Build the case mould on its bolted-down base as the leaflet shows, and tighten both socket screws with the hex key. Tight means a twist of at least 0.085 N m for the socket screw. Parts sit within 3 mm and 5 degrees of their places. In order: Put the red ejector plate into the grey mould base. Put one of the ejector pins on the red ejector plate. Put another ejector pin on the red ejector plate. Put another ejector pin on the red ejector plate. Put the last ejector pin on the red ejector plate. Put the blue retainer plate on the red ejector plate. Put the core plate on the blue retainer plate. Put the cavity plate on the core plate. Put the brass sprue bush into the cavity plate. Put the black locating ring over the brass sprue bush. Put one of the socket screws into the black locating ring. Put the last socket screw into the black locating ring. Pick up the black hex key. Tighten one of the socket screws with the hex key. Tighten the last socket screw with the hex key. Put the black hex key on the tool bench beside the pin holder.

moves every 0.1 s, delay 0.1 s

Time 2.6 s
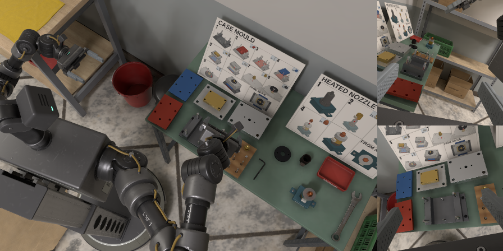C568 R525745345521573565585519451110e496691239 L402767416586507449450488414110e295793423

hold
R500502502500500501500 L500501502500499501500
R500506506500500502500 L499502504500496502500
R502514514500499504500 L498504510499492505500
R502522522500498507500 L496507516498487507500
R503530530501497510500 L494510522498482510500
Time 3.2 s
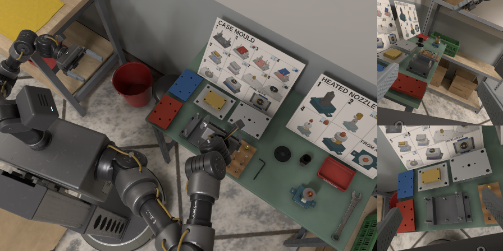C568 R526749349517574565585523452110e500691241 L401768419589511456458485411110e293793422

R504536535501497512500 L493512527498478513500
R504539538501497512500 L492513530497476514500
R504540539500497513500 L491514530497476514500
R502540540500496512500 L489515530497476514500
R499538541500496511500 L489514530498476515500
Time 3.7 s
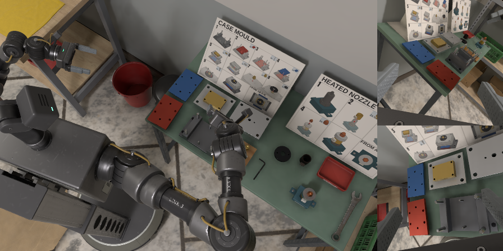C568 R527766366499575566581539456110e524703258 L398774432595529488496476403110e285789420

R493536541500496508500 L489514530498476515500
R488534543500496506500 L488514530498475515500
R482531542499495503500 L487514529497475514500e505469521
R477527542498495500500e517590561 L486513529497476514500e506459525
R470521540497494497500e508577571 L485513529497476515500e513454529
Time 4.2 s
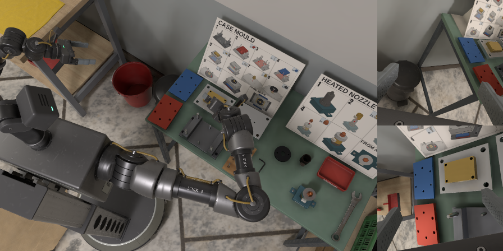C568 R522786390482575564578550463110e541734281 L391782449578555529548477415110e285778428

R463515539496494493500e502547574 L485514529497476515500e522452530
R461510535496494490500e499520572 L485513527498476514500e525445529
R460506531496494488500e497502569 L485511525498477513500e526433526
R459503528496494487500e493492571 L485510522498479513500e530428522
R456500527497494486500e489474574 L486509520497481512500e531433516
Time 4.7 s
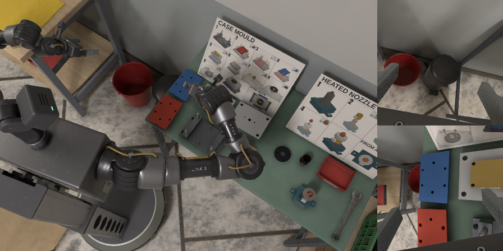C568 R503793408487581557588536469110e543756317 L384789463545572553582490444110e294751441

R454499527497494485500e484455575 L488508517498484510500e532448510
R453498527496494485500e475444579 L491506512498488507500e526465506
R455498525496494485500e466445575 L494504506499493504500e516479502
R461498522496495486500e460453564 L496501502e507492501
R469499517497496489500e463463549
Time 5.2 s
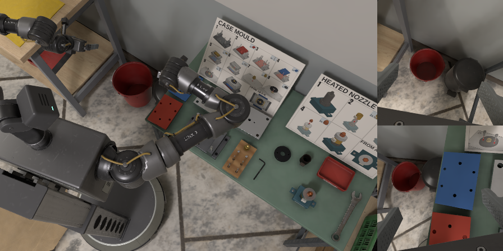C568 R480793422503586551597510478110e532735356 L379792470524577559593500463110e307728446

R480499511498498493500e473476531 L500500499
R489500506499498496500e484484516 L501500499500500501500
R496500502e492488506
hold
hold
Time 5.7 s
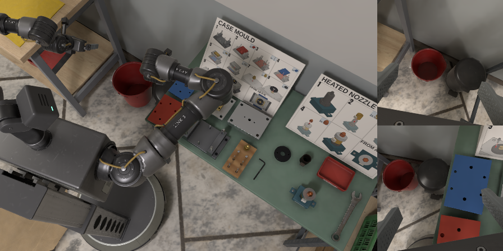C568 R472793427510587549598500481110e520722372 L379792470523578559593500463110e308727446

R499500500
hold
hold
hold
B500500503
B500500510
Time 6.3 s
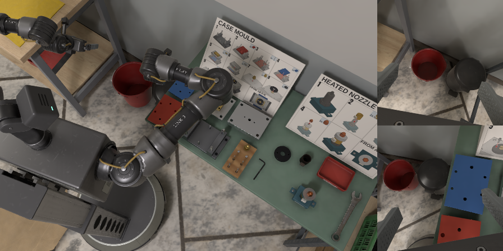C568 R472793427509587549598500481110e520722372 L379792470523578559593500463110e308727446

L500500500 B500500519
B500500527
L498500500 B500500535
B500500542
R499499500 B500500549
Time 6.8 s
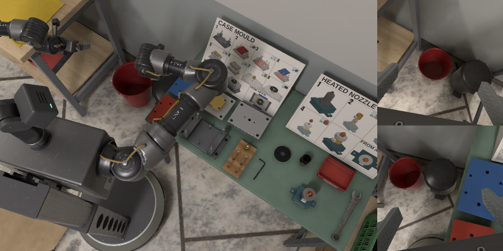C568 R463793433505587550599500489110e515722382 L367792469518578560595501470110e298727440

L499500500 B500500556
R498500500 B500500562
R498500500 B500500567
B500500572
L499500499 B500500575
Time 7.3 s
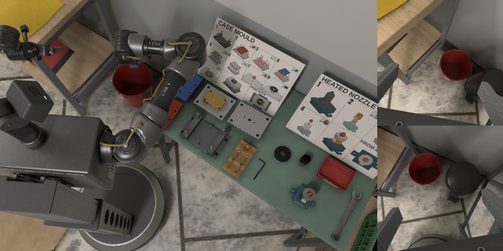C568 R435793448494587550599500511110e497722409 L334792462505578563600500492110e272727418

B500500579
B500500581
B500500581
B500500582
R500500500 B500500582
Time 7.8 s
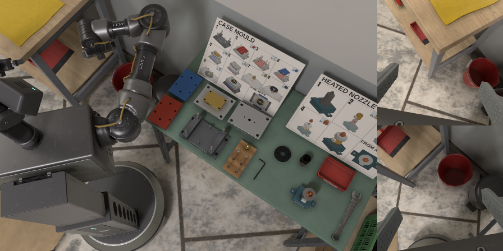C568 R393793457480587546592500540110e464722439 L292792440486578561598500522110e246727380

B500500582
B500500578
B500500577
B500500572
B500500568
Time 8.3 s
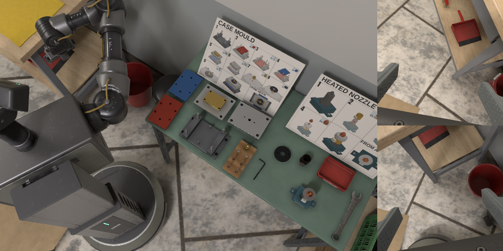C568 R350793454467587538576500565110e423722457 L259792407468578554587500550110e233727336

L501499500 B500500563
R501499500 B500500557
B500500550
L501500501 B500500544
B500500536
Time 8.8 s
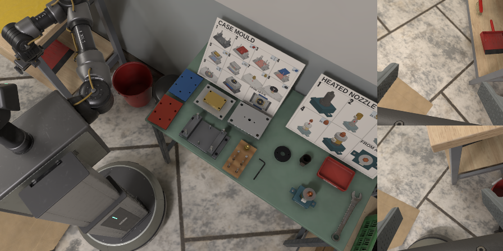C568 R321793443460587530560500580110e390722462 L243792379458578547574500567110e232727301

R502500501 B500500528
B500500520
L501499501 B500500512
R501500501 L501499502 B499500505
B493500500
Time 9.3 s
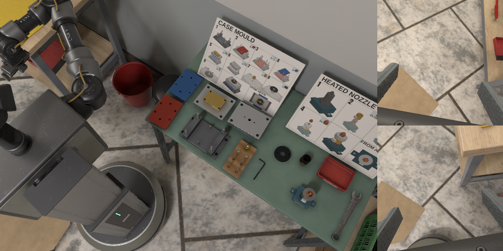C568 R307793436457587525551500586110e376722462 L236792362453578541566500575110e234727287

B483500499
B472500499
B462500500
B454500500
B447500500
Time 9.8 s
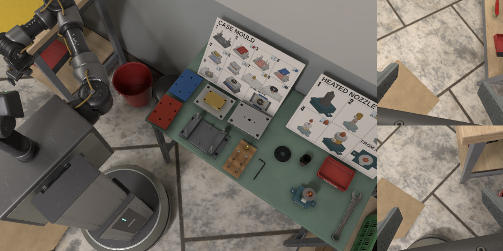C568 R316793429457587525551500586110e384722455 L245792356453578541566500575110e243727280

B440500500
B436500500
B433500500
B433500500
B434500500
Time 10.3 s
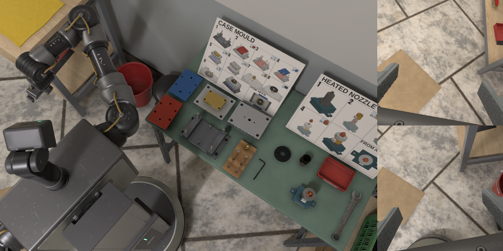C568 R341793408457587525551500586110e409722434 L270792334452578541566500575110e268727259

B437500500
B441500500
B446500500
B454500500
B462500501
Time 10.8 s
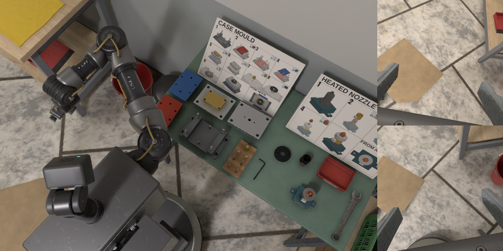C568 R367792386457586525551500586110e435722413 L296792313452578541566500575110e293727238

B473500501
B483500500
hold
B500500496
B501500489
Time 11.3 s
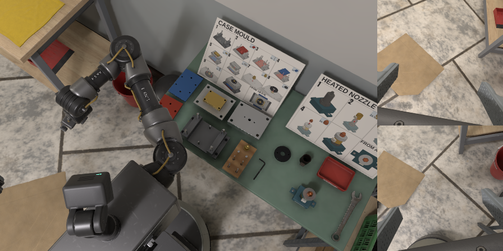C568 R377792377457586525550500586110e445722405 L306792304452577541566500575110e303727229

B500500480
B500500473
R503499500 B500500467
L501500501 B500500460
B500500453
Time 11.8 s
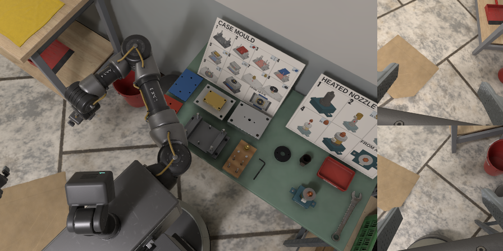C568 R386792383459587529557500582110e456722405 L310792316456578545572500570110e302727241

B500500446
R502500500500501500500 L501499501 B500500441
B500500436
B500500431
B500500427
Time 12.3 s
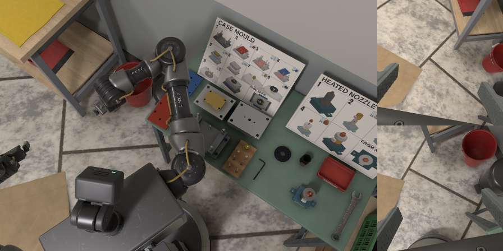C568 R414793394466587537573500568110e486722401 L325792345466578553584500554110e302727273

B500500425
L501500500 B500500422
R501499500 B500500418
B500500416
R501500500 B500500417
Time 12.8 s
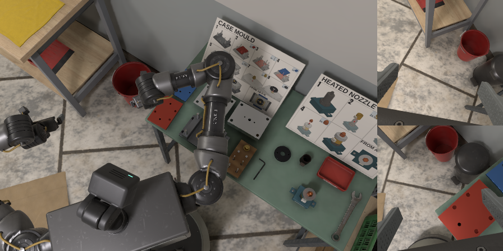C568 R455793400478587545590500544110e526722385 L355792378483578561596500527110e313727316

B500500415
B500500417
B500500418
B500500419
B500500421
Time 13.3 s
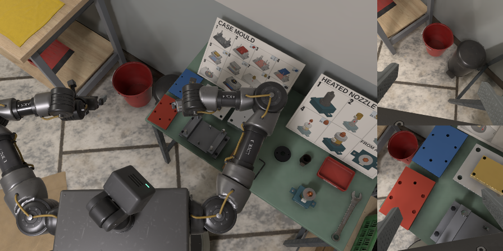C568 R499793392493587549599500514110e562722356 L398792402502578563600500496110e338727356

B500500425
B500500430
B500500433
B500500439
B500500443
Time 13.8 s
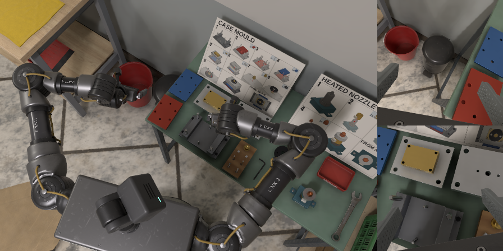C568 R535793374507587550599500486110e585722321 L440792411520578560595501468110e370727384

L499500500 B500500449
R499500500 B500500456
B500500463
B500500470
R499499501 L498500500 B500500477
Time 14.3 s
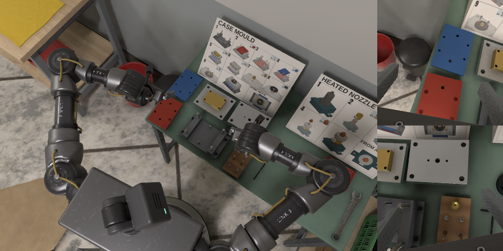C568 R555793356516587547595500468110e595722296 L468792411530578555587501451110e394727397

B500500485
R499500501 B500500492
hold
hold
hold
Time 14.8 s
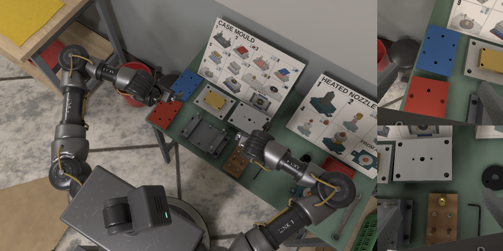C568 R559793351518587547593500463110e596722289 L476792410533578554585501447110e401727400

R500499500500499500500
hold
hold
hold
R500502500 L500502500
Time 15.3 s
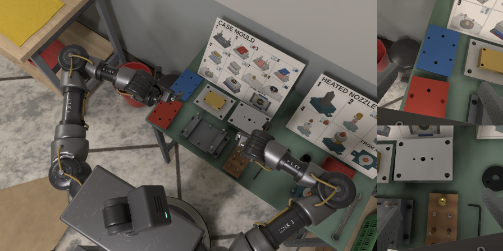C568 R559793351518587547593500464110e597722289 L476792410533578554585500447110e401727400

R500508500e500509500 L500508500e500508500
R500515500e500515500 L500515500e500515500
R500518500e500517500 L500517500e500518500
R500512500e500512500 L500512500e500513500
hold
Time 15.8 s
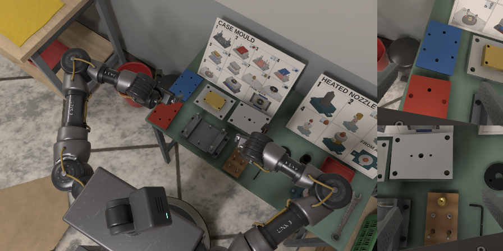C568 R559799352518587547593500464110e597727289 L476798410533578554585500447110e401732400

hold
hold
hold
hold
R502499504 L498505498
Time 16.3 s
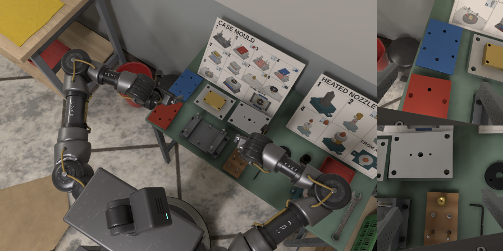C568 R559799351518587547593500464110e597728289 L476798410533578554585500447110e401734400

R503498508e498494500 L495510494e500498500
R506496516e497488501 L491519488e502496499
R509494523500499500500e495485502 L487527483e505495500
R511492527e494485503 L483536479500499500500e511498501
R511493526e493486504 L482540478e516498501
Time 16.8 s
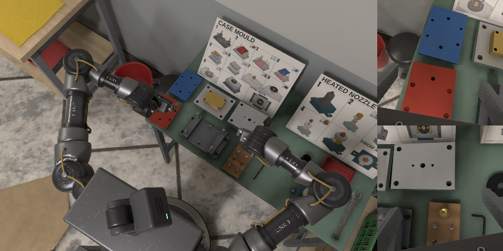C568 R562797359518587547594500465110e595725289 L471808404533577554585501447110e402733400

R508495520e494488503 L486539484e515505502
R505496512e496491502 L492535492
R502498505e498495501 L497526498
L499517501
L501508501
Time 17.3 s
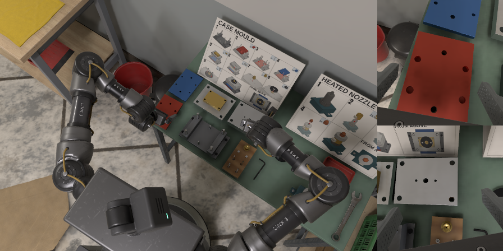C568 R566795366517587547594500465110e593719291 L467825399533577554585501448110e407738400

hold
hold
R500500500
L500500500
hold
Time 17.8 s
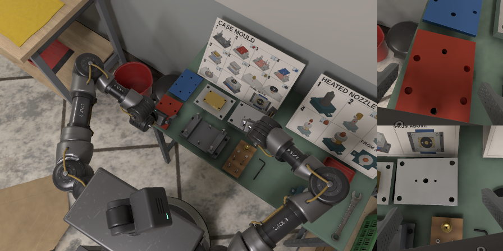C568 R566795366517587547594500465110e593719291 L467826399533578554585501448110e406740400

hold
L500503500
L501506501
L502510502500499500500
L502512503
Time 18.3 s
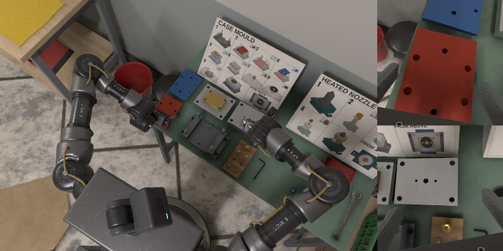C568 R566795366517587547594500465110e593719291 L467828399533578554585501448110e406742400

L502511502
L501508501500500500460
L500504500500500499460
L500501500500500500460
L499500500500500500460
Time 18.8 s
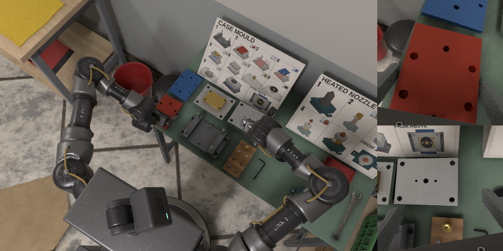C568 R566795367517587547594500465110e593719291 L468832401532577554586500449107e405746400

L500500500500500500490
L500500500500500500490
L500499500500500500490
L500494499
L502486498
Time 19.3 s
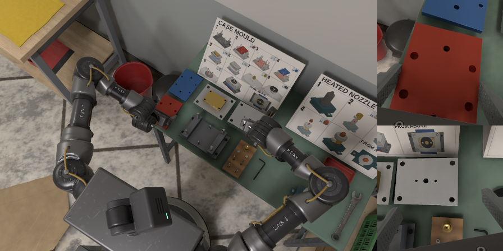C568 R566795367518587547594500465110e593719291 L468832401532577554586500449101e405747400

L509474494500501500500
L517463489e536461497
L524456484e552443490
L530456480501501500500e559437482
L536463476501502500500e562442474
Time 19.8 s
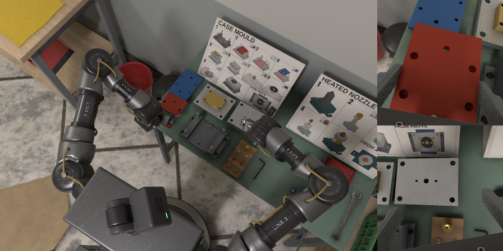C568 R565795367518587547594500465110e593719291 L475817396533578553585500448101e418731399

R499499500 L540472473e561458471
R495501502498501501500 L543483471500502500500e560469466
R489502505495502503500 L546492469500502500500e560477463
R478504510490505505500 L547497468500502500500e556488463
R467506514485507507500e463490538 L546498469500502500500e547497468
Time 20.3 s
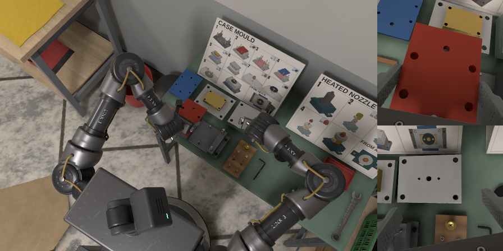C568 R564796368516588544593501464110e591719294 L495808382534578553584500445101e449711383

R458507518482509509500e449483545 L542498471500502499500e537501472
R453506521480510510500e440487546 L536499475500502499500e531503475
R451507521479511511500e434496545 L525502481501502499500e523505482
R454508520481510510500e433504541 L516505489e514507490
R460512516486507507500 L508507495e508508496
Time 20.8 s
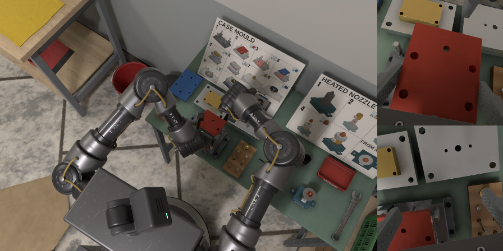C568 R543800377505599511586501449110e565714316 L515808369536578552582500443101e468711369

R467516512492504504500 L502508498e504507500
R479515506497502502500 Le502504500
R488511503 L500501498
R495506500
hold
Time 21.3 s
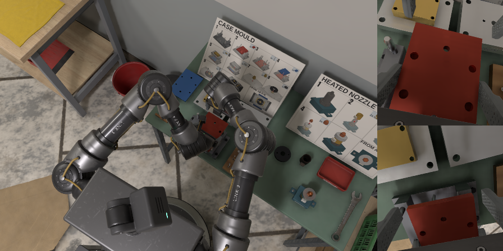C568 R528806383498600497582500442110e546720326 L517811367536577552582500442101e470714368

R500500500
hold
hold
hold
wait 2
R499502499
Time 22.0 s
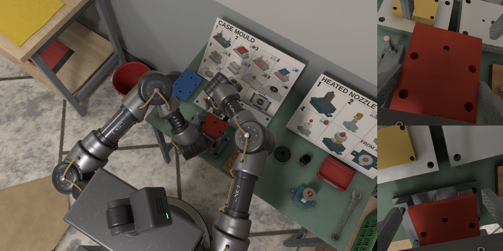C568 R528807383498600497582500442110e546721327 L517811367536577552582500442101e470715368

R499505498
R498510497
R497512497
R497511497
R498507497
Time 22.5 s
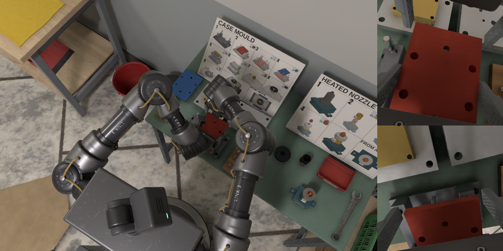C568 R527811382498600497582500442110e547723327 L517811367536577552582500442101e470715368

R499503498
hold
hold
R500500500500500500460
R500500500500500500460
R500500499500500500460
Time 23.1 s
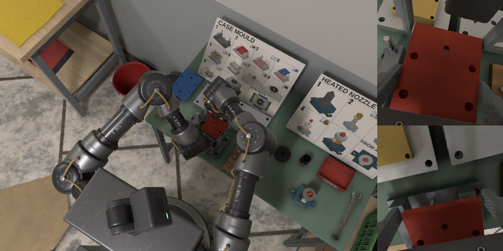C568 R527812381498600497582500442106e547724327 L517811367536577552582500442101e470715368

R500499499500500500460
R500499499500500500490
R499499500500500500490
R499499500500500500490 L500500500500500500510
hold
hold
